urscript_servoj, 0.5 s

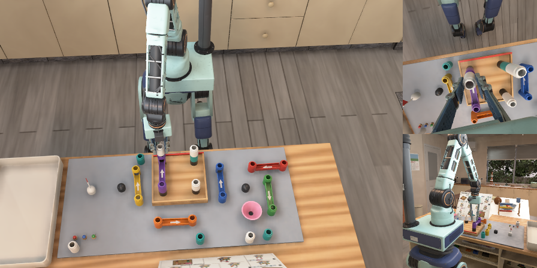R joints 11 17 0 130 -1 32 -16, 380 -67 156, 0 -1 -100, -10 99 -1, 31. Torso joints 404. Base. Camera 1231 16 1541, -55 5 -83, 7 100 1
servoj([0.1862, 0.2965, 0.0010, 2.2763, -0.0095, 0.5648, -0.2784])
rq_move(197)
set_torso([0.404])
set_base([0.000, 0.000, 0.0000])

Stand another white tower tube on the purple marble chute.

servoj([0.1853, 0.3301, 0.0012, 2.2804, -0.0093, 0.5266, -0.2776])
rq_move(253)
set_base([0.000, 0.000, -0.0002])
